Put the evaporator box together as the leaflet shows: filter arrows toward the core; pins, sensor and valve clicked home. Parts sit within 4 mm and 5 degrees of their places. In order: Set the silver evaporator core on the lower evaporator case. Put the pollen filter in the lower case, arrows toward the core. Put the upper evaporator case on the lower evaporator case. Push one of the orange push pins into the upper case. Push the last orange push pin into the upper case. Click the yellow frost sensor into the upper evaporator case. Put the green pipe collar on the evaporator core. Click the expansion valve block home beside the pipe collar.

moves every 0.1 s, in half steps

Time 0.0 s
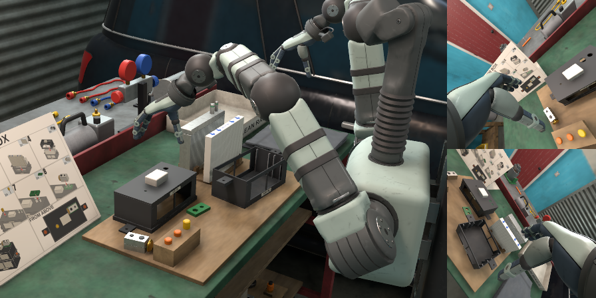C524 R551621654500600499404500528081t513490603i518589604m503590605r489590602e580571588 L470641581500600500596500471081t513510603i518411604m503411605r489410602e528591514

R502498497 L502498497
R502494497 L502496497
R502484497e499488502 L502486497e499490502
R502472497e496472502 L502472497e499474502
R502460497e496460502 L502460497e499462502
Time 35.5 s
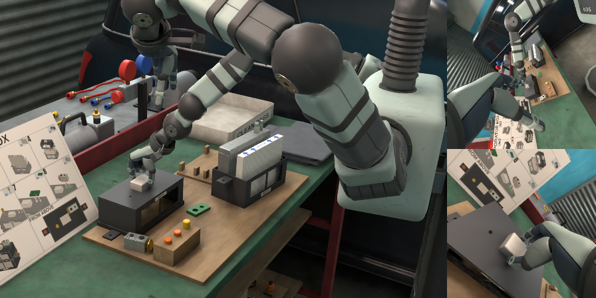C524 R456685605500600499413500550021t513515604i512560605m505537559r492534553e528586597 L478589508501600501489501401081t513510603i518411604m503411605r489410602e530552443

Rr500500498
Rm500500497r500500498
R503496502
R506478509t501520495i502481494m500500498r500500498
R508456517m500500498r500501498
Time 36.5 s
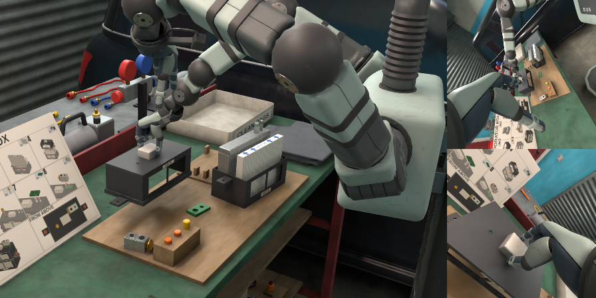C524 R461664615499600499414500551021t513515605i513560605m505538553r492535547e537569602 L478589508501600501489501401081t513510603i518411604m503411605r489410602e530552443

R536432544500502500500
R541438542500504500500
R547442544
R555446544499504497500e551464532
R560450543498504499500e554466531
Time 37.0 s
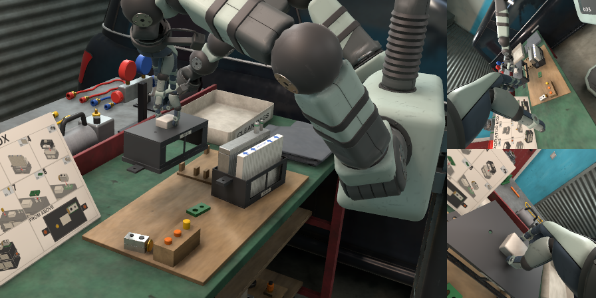C524 R472648627499600499416500554021t513515605i513560605m505538553r492535547e550557610 L478589508501600501489501401081t513510603i518411604m503411605r489410602e530552443

R566456542500504500500e557466527
R574462541500504500500
R581466538500504500500
R586468537500504500500
R592472536
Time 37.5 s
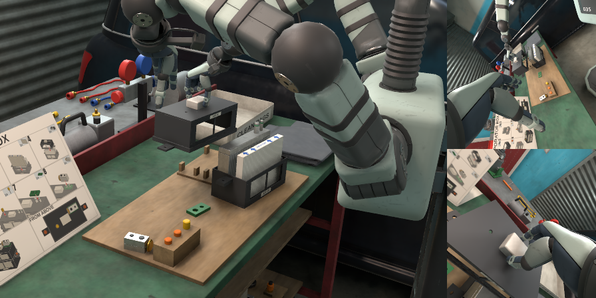C524 R491639638499600499418500557021t513515605i513560605m505538553r492535547e569548617 L478589508501600501489501401081t513510603i518411604m503411605r489410602e530552443

R596476533500504500500
R592482528
R586488522
R580492521499502497500e534470458
R580496521501504498500e486452403
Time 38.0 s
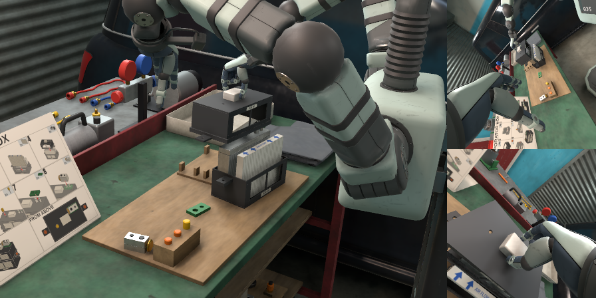C524 R515635646499600498419500559021t513515605i513559605m505538553r492535547e589542617 L478589509501600501489501401081t513510603i518411604m503411605r489410602e530552443

R579496515e471460403
R562506508500502500500e472482445
R539520507e469498481
R520536506e459510504
R509544504500502500500e450516510
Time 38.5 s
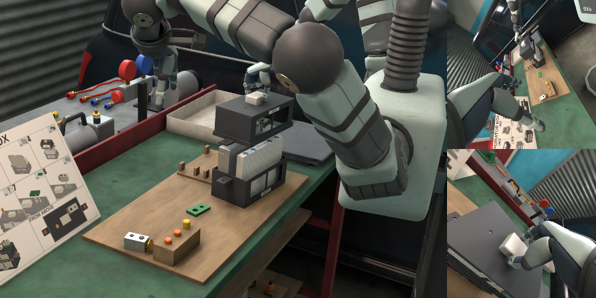C524 R528640649499600499420500560021t513515605i513559605m505538553r492535547e581537604 L478589508501600501489501401081t513510603i518411604m503411605r489410602e529552443

R504532501e461514507
Re481508504
R502498497
hold
hold
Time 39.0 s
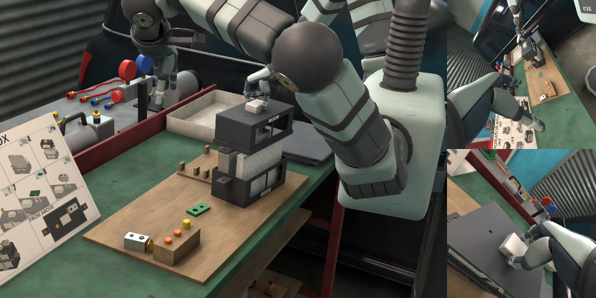C524 R529645649499600499420500561021t513515605i513559605m505538553r492535547e576539605 L478589508501600501489501401081t513510603i518411604m503411605r489410602e530552443

hold
R500498500
R498502499501498498500
R498506499504498498500
R498506499
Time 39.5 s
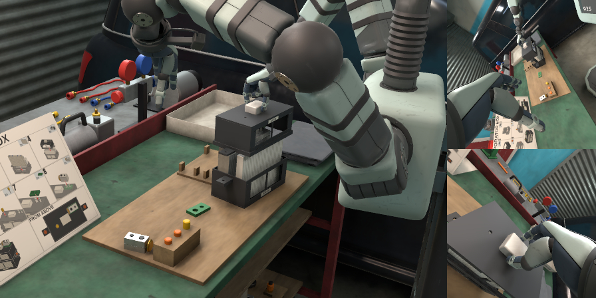C524 R528646650501600500420500560021t513515605i513559605m505538553r492535547e575539605 L478589508501600501489501401081t513510603i518411604m503411605r489410602e529552443

R498506499
R501508498
R503508499
R503508499
R503504499
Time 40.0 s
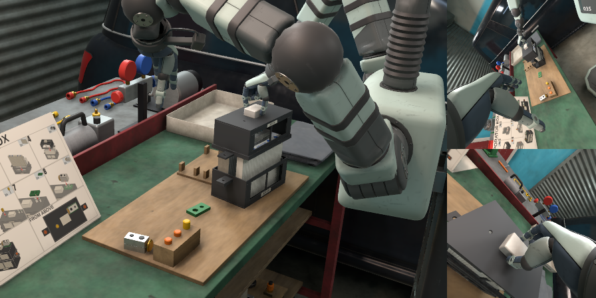C524 R528648650500600501420500560021t513515605i513559605m505538553r492535547e573541607 L478589508501600501489501401081t513510603i518411604m503411605r489410602e530552443

hold
hold
hold
R501498498
R501502498
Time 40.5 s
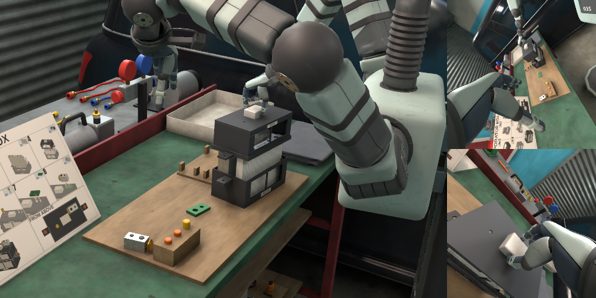C524 R528649650500600501420500560021t513515605i513559605m505538553r492535547e573541607 L478589508501600501489501401081t513510603i518411604m503411605r489410602e530552443

R503514499
R503524499
R501530498
R501532498
R503532499
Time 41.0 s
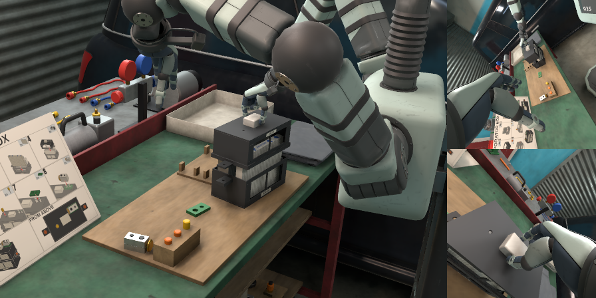C524 R528656650501600501420500560021t513515605i513559605m505538553r492535547e569545612 L478589508501600501489501401081t513510603i518411604m503411605r489410602e529552443

R503530499
R503530499
R503528499t500520495r500501500
R501522498
R501516498
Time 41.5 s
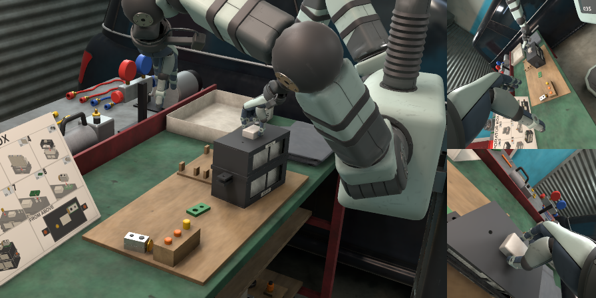C524 R528664650500600501420500560021t512515604i513560605m505538553r492536547e565551618 L478589508501600501489501401081t513510603i518411604m503411605r489410602e530552443

hold
hold
hold
hold
R503502499t501513497i502488497
Rt500503500i500497500
